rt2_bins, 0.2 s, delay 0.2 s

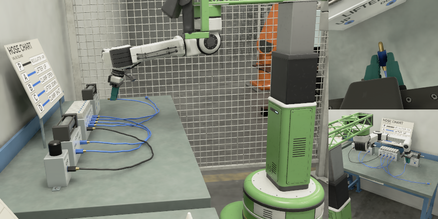R 760 -315 89, 25 -8 -96, -27 -96 0, 15. Base. Camera 699 1476 503, -11 -96 -27, -99 13 -4

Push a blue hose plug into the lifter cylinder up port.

0 142 133 112 130 128 138 255 128 128 128
